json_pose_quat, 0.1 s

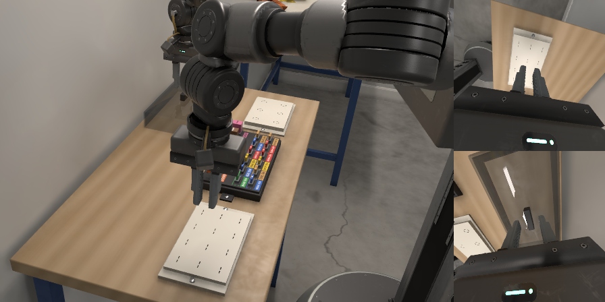R 649 -269 89, 0 0 -100, 96 -27 0, 38. L 563 318 152, 0 0 -100, 96 -26 0, 16. Camera 551 938 639, -2 -85 -53, -100 -1 7
{"right": {"position": [0.649, -0.269, 0.089], "rotation": [0.002, 0.795, 0.606, -0.001], "gripper": 0.038}, "left": {"position": [0.563, 0.318, 0.152], "rotation": [0.001, 0.795, 0.607, 0.000], "gripper": 0.016}}

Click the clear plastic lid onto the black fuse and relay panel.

{"right": {"position": [0.648, -0.271, 0.069], "rotation": [0.001, 0.795, 0.606, -0.001]}, "left": {"rotation": [0.000, 0.795, 0.607, -0.001]}}
